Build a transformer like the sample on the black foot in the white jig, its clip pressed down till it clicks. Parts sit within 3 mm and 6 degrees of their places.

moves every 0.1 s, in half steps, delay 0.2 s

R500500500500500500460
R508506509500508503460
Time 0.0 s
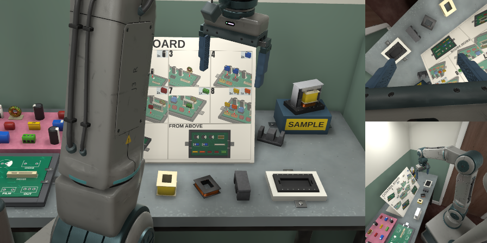C533 R529601446500600499415500553110e488522371

R520518522499518506460
R533528538498528510466
R541534547496536511500
R543536550496538511500
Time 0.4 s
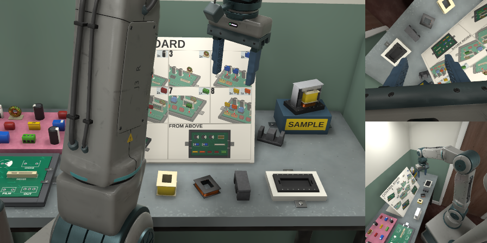C533 R530603447498600499418499557065e490523374

R543536550497540513500
R545536549497540513500
R545536549497540513500
R543536550497538513500
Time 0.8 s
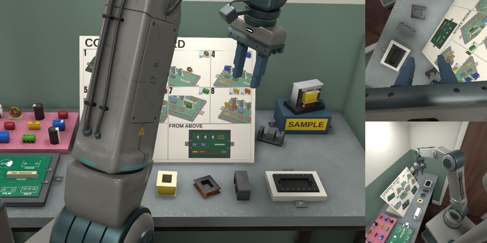C533 R540610458488599498438494579040e497528388

R542534551497538513500
R543534550497538513500
R544536552497540513500
R544538552497540513500
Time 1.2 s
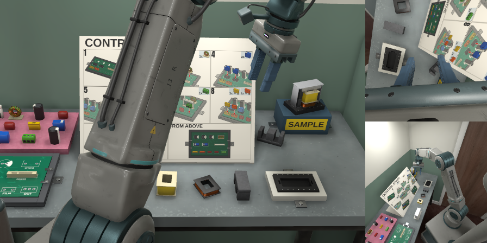C533 R547616467480598500459492591040e506537401

R543538550497540513500
R539542548497538513500
R535548544497538513500
R529560536496540511500
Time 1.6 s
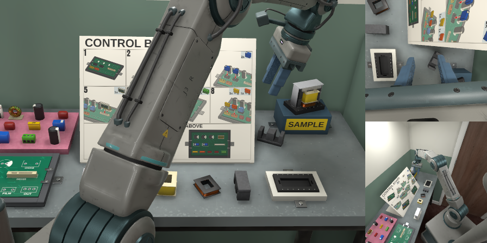C533 R556624477472596503486493599040e516548411

R523566528496540511500
R515570521499540511500
R511572517499540511500
R506570511499536511500
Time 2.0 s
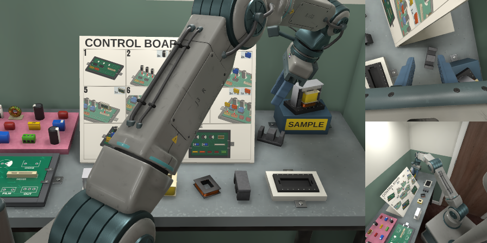C533 R562636485466593510517496598040e523560418

R503560507498530510500
R501540502498522507500
R500520500
hold
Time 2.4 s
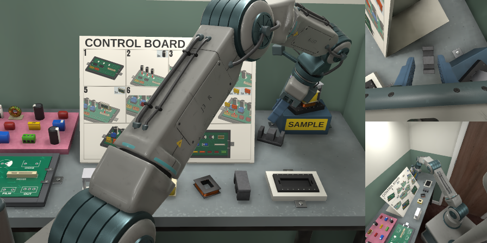C533 R564649488462591517540500592040e527566420

hold
R501518502
R501536504
R502554506
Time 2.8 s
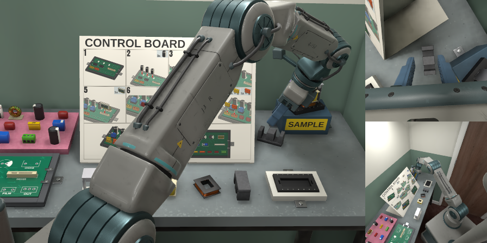C533 R564651488462591518542500591040e527566420

R501556504
R500550500
R500538500
R500520500
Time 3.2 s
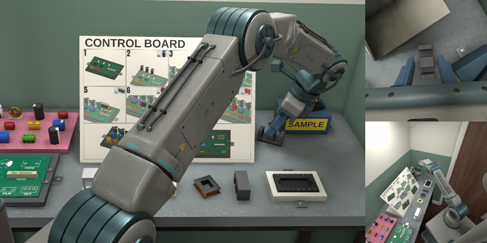C533 R564661488462591517542500591040e529571422

hold
hold
hold
hold
R500500500500500500460
